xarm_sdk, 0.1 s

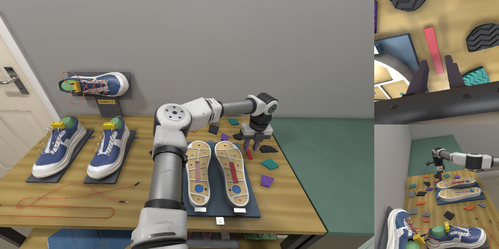R 603 -492 834, 0 0 -100, -39 -92 0, 30. Base. Camera 249 -35 1368, 72 -32 -62, -40 -91 0
arm.set_servo_cartesian([603.3, -492.1, 833.5, -179.9, -0.2, -22.8])
arm.set_gripper_position(230)
base.move(0.0, 0.0, 0.0)

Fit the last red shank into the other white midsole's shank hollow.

arm.set_servo_cartesian([604.6, -491.5, 829.5, -180.0, -0.3, -22.9])
base.move(-0.1, -0.1, 0.0)
